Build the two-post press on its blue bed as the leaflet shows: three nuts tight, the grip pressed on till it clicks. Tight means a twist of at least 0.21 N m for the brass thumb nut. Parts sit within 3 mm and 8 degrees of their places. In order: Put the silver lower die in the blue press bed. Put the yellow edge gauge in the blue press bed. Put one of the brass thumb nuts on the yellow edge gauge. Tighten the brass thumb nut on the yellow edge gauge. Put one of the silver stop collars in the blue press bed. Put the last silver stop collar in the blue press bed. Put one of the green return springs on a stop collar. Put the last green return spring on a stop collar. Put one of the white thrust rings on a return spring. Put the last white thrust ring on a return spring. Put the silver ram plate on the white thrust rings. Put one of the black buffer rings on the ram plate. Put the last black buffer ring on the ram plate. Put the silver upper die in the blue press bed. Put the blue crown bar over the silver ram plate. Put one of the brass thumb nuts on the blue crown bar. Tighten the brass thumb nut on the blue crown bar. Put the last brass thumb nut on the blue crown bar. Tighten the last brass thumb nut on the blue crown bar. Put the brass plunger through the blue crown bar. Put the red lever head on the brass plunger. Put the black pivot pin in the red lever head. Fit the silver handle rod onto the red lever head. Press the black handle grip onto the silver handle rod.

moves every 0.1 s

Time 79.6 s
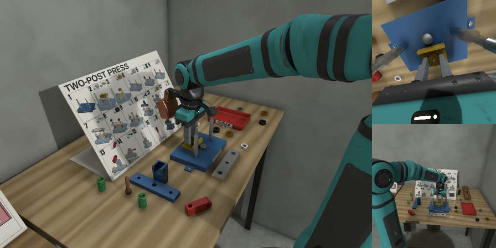C530 R506622434500600500442500418027

hold
hold
hold
hold
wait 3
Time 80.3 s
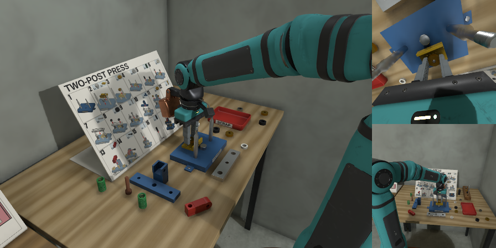C530 R506622434500600500436500423027

R501499499500515500500
R501499499500527500500
R501499499500527500500
hold
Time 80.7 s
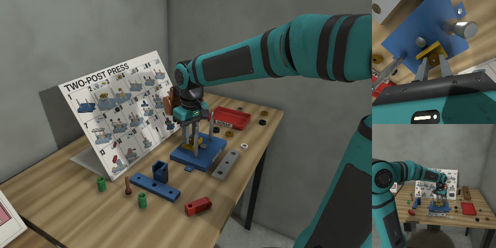C530 R506622434500600500420500439027

hold
hold
hold
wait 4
R501499500500499500515
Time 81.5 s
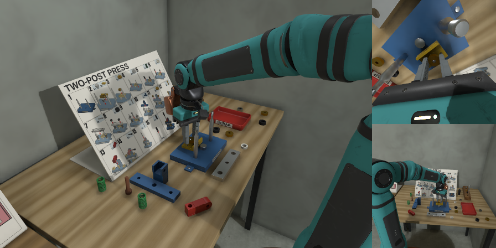C530 R506622434500600500419500442027

R501499500500496500506
R500499499500483500500
R500498499500468500500
R500498499500456500500
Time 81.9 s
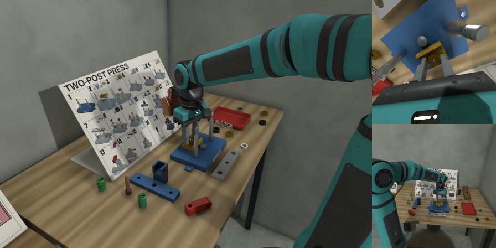C530 R506622434500600500432500427033

R501498499500450500500
R501499499500448500500
R501499499500451500467
R501499499500465501500
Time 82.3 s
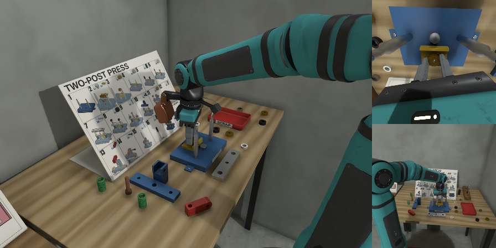C530 R506622434500600500480501402027

hold
hold
R500499499500501500500
R500499499500517500500
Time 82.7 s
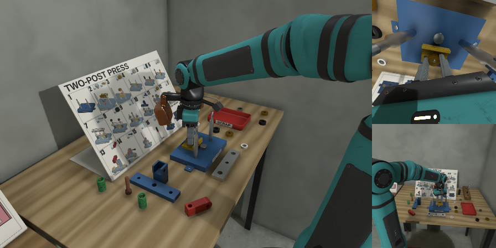C530 R506622434500600500489500401027

R500499499500533500500
R500499499500546500500
R500499499500549500500
R500499499500537500500
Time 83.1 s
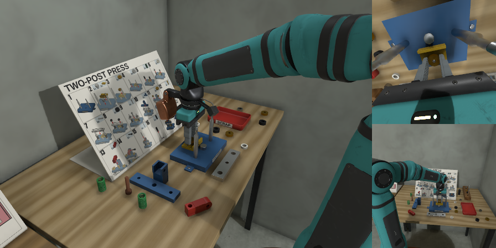C530 R506622434500600500446500416027

hold
hold
R501499499500503500500
hold
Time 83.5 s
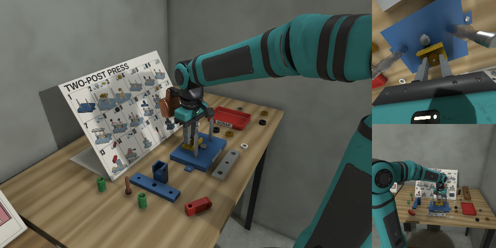C530 R506622434500600500437500423027

hold
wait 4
R500499499500515500500
R500499499500527500500
R500499499500527500500
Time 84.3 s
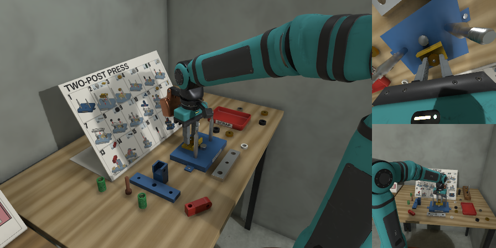C530 R506622434500600500428500430027

hold
hold
hold
hold
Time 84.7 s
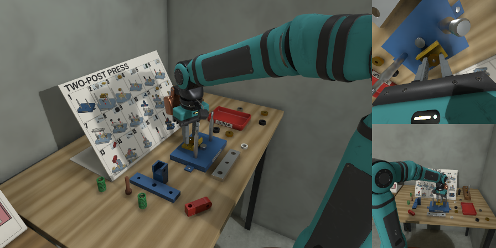C530 R506622434500600500419500441027

hold
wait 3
R501499499500500500514
R501499499500497500506
R501499499500483501500
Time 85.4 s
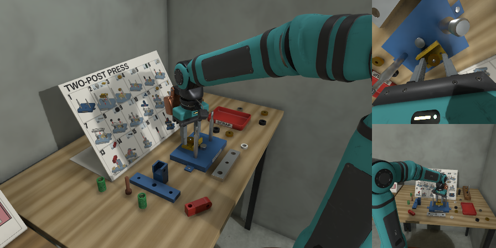C530 R506622434500600500419500441034

R501499499500468501500
R501498499500456500500
R501498500500450500500
R500498500500449500500
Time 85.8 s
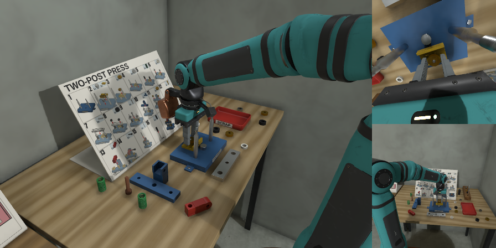C530 R506622434500600500448500414033

R500499500500451500467
R501499499500465500500
R501499499
hold
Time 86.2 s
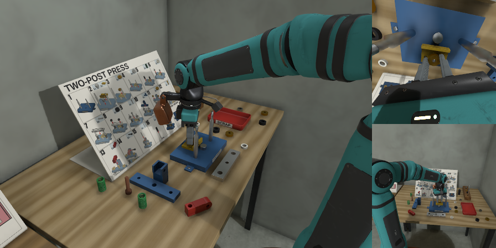C530 R506622434500600500489500401027

R501499499500501500500
R501499499500516500500
R501499499500533500500
R501499499500547500500
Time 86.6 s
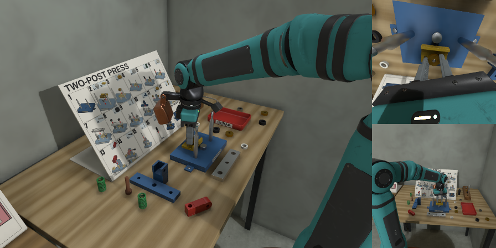C530 R506622434500600500478500402027

R501499499500550500500
R501499499500538500500
R501499499500523500500
hold
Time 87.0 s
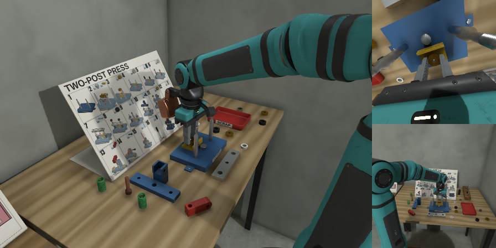C530 R506622434500600500440500420028

hold
hold
hold
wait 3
R500499499501516500500
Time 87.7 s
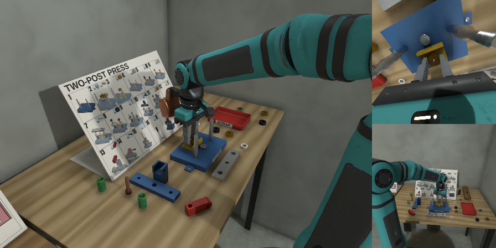C530 R506622434500600499437500422028

R500499499501528500500
R501499499501529500500
R501499499500519500500
hold
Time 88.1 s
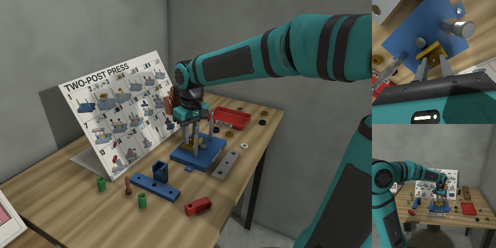C530 R506622434500600500420500440029

hold
hold
hold
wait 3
R501499500500501500515
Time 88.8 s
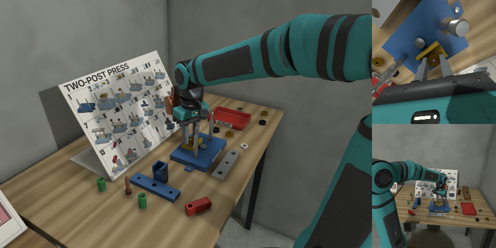C530 R506622434500600500419500442029

R501499500500500500505
hold
R500499499
hold
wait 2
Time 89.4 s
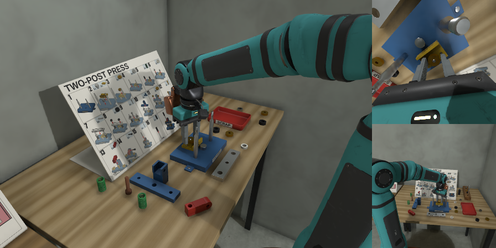C530 R506622434500600500419500442034

R501488499
R503478501500500500505
R512469513499499499500
R522468528497498498500
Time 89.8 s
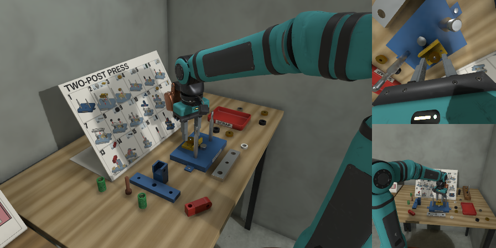C530 R506619434500600500419500442039

R533474543495497496500
R539482551494496496500
R543489555494496495500
R544494557494496495505
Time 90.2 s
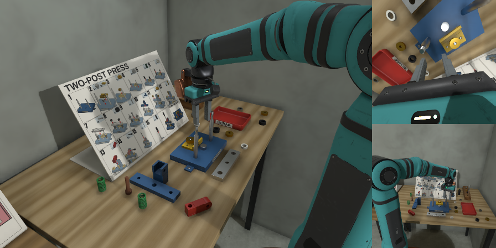C530 R517611449504600494421499439039

R545497558494496494500
R545500558494496494500
R545502557495496494500
R545503557495496494505
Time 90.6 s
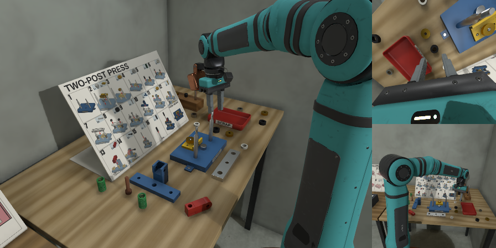C530 R531610468510599487424499435044

R545505557495496494497
R545506558495496494500
R545508558495496494500
R545510558495496494500
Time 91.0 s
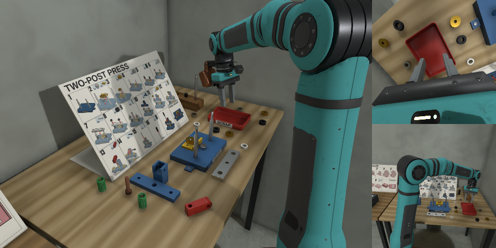C530 R545612486516597482426500432044

R544514556495495494500
R541517553495495494500
R533521542496496495500
R523523530497497496500
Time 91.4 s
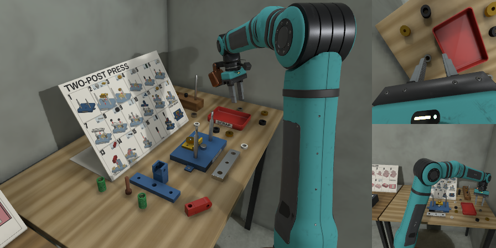C530 R557616501522595478429499429041

R513517516
R506510507
hold
hold
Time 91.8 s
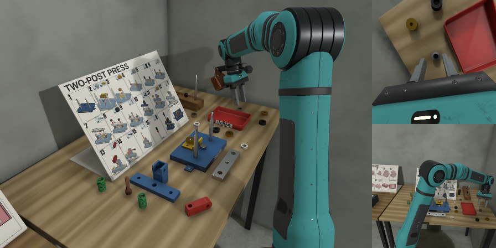C530 R561622507525594476431500428041

hold
hold
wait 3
R499507497
R498515495
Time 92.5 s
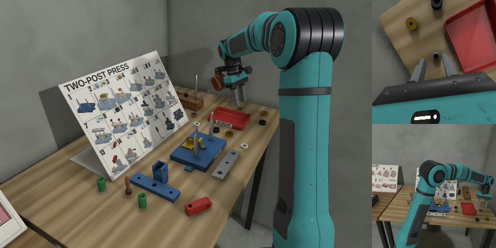C530 R561623507525594476431500428041

R498520495
R499518496
R500512498
hold
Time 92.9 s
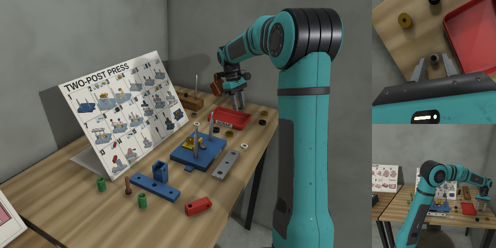C530 R561629506525594476431500428041

hold
R501499499500500500460
hold
hold
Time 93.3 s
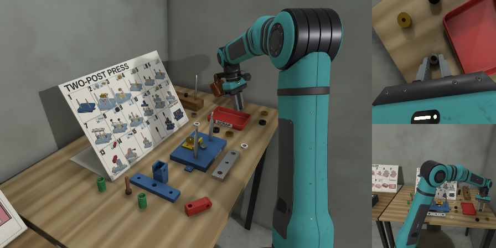C530 R561629506525594476431500428024

hold
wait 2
R500490499
R500480499
R500467499
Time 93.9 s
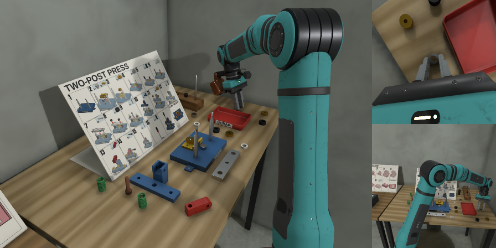C530 R561626506525594476431500428024

R501459499
R501461499
R501469499
R500480499
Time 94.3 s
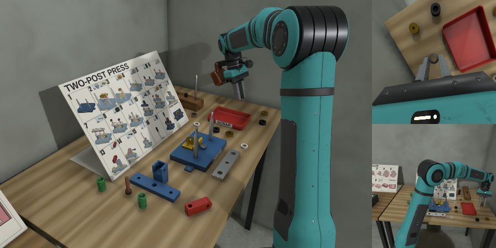C530 R561615506525594476431500428024

hold
hold
hold
hold
R499493496500504500500
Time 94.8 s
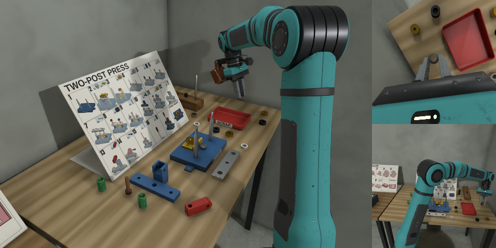C530 R561614506525594476431500428024

R497486492500508500500
R494477485500515500500
R490470479500520500500
R487466473500523500500
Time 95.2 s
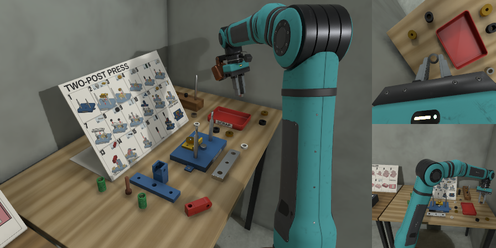C530 R559608502522594473422500437024

R485465470500525500500
R484467467500525500500
R483468465500526500500
R482471464500526501500
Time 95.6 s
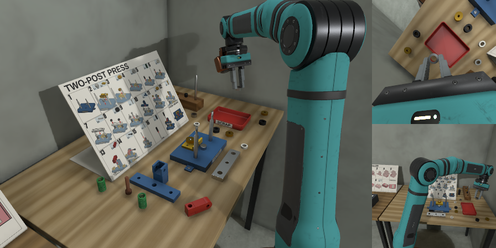C530 R554598493514594469408501461024

R481473463500526501500
R481476462500526501500
R480478461500526500500
R479480459499526500500
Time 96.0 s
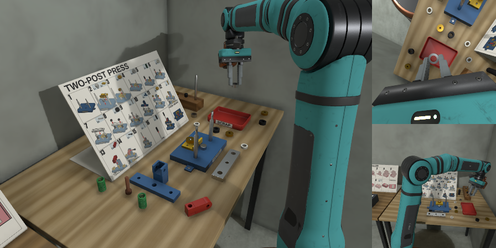C530 R548591483505594467401500485024

R479482459499526500500
R479484458500526501500
R479487458500526501500
R478489458500526500500
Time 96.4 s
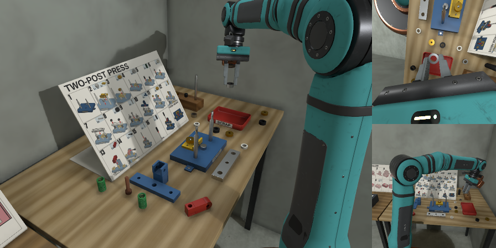C530 R540586469494594466401500517024

R478491458500526500500
R478495458500526500500
R478497458500526501500
R478501458500526501500
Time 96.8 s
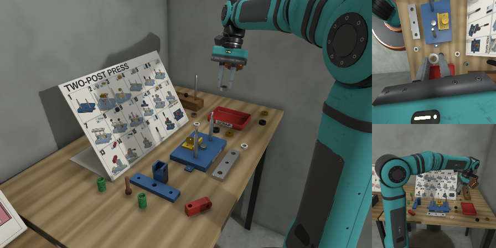C530 R533584456485594469410500544024

R478505459500526501500
R480512461500525500500
R483518466500524500500
R488522475500520500500
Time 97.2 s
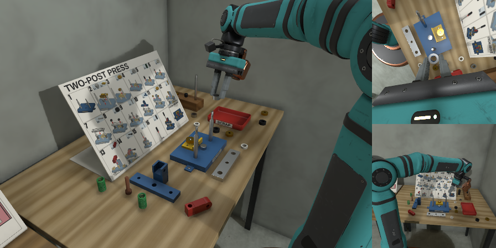C530 R526587444478594475426500567024

R492523485500515501500
R497517493
R499509497500504500500
hold
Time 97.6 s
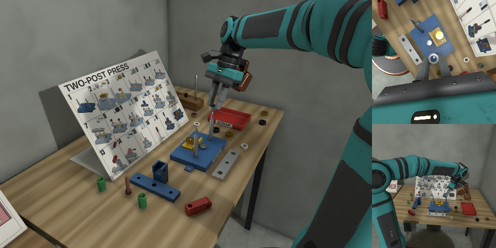C530 R524594440474594477435500576024

hold
hold
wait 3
R501506499
R501515498
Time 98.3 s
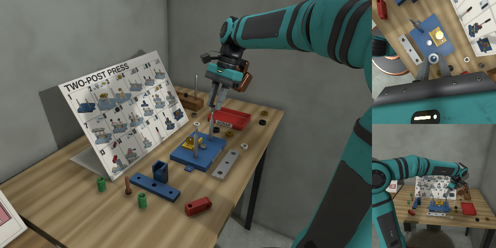C530 R524594440474594478435500576024

R501524498
R500528499
R500526499
R500524499
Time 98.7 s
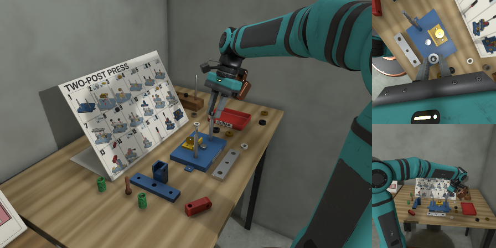C530 R524602440474594477435500576024

R501528499
R501535499
R501543499
R501544499
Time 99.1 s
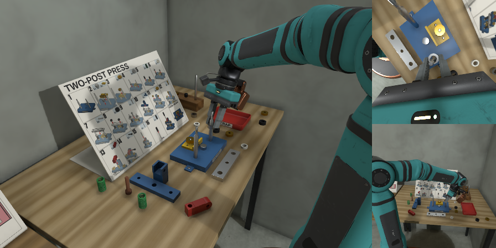C530 R524613440474594477435500576024

R501538499
R501528499
R501516499
R501507499
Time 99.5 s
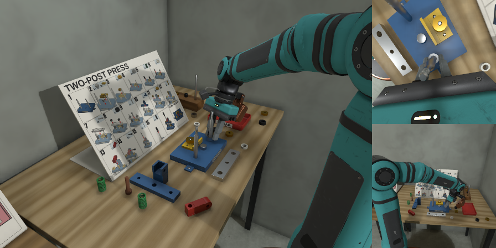C530 R524624440474594477435500576024

hold
hold
hold
R500499499500500501514
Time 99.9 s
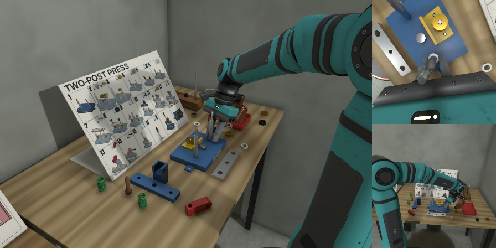C530 R524624440474594478435500576024

R500499499500500501510
hold
hold
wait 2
R501486499
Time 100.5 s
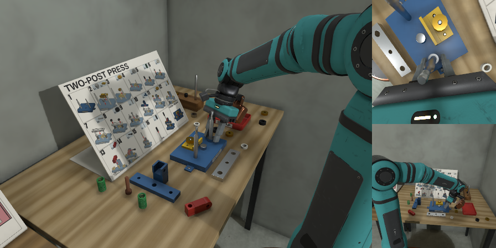C530 R524624440473594477435500576034

R501472499
R501452499
R501437499
R501427499
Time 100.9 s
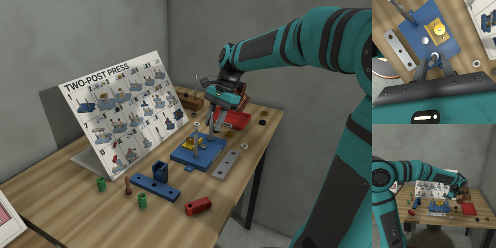C530 R524610440473594478435500576034

R500424501500501500503
R497433511500507500500
R493445525500514500500
R489462540500520500500
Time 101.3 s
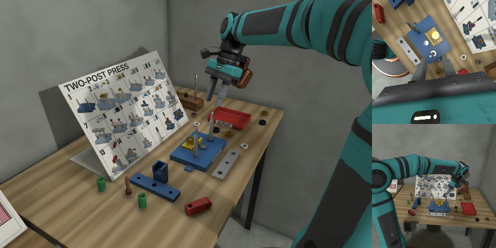C530 R523590444472594480442500581037

R486478552500523500504
R485493558499524500500
R485505560500524501500
R485515559500524501500
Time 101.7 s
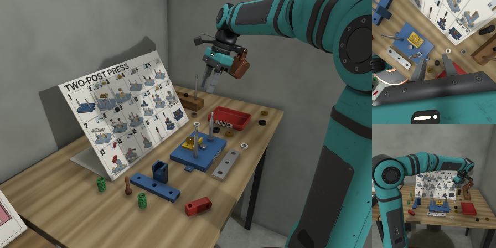C530 R518587463468594487464500593041

R486522556501524501500
R487530553501524500500
R488537548501524500500
R489544542500524500500
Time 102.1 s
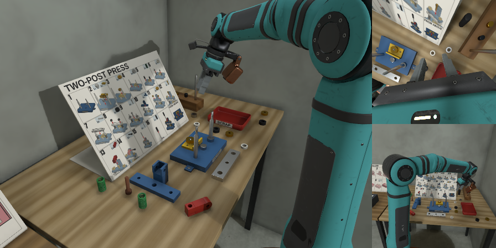C530 R514597479466594496489500599041

R491549536500524500500
R493553530501524500500
R495554524501523500500
R497548516501519500500
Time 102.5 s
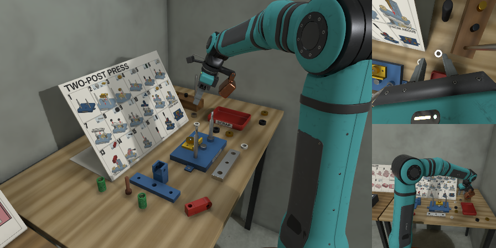C530 R512611489466594504512500599041

R498539509501514500500
R500524504
hold
hold
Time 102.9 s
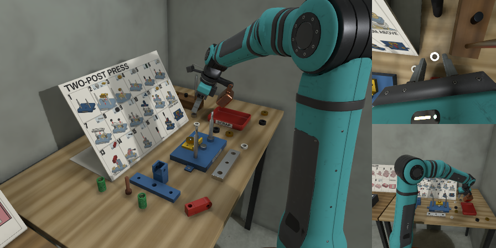C530 R511622491467594508524500597041

hold
hold
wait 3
R500508499
R500516500
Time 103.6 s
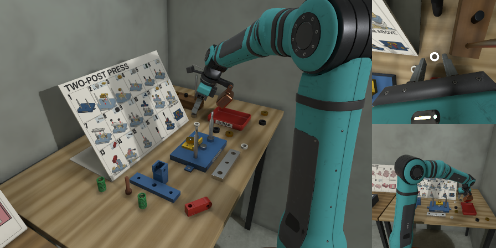C530 R511622491467594509524500597041

R500521500
R500518500
R501511499
hold
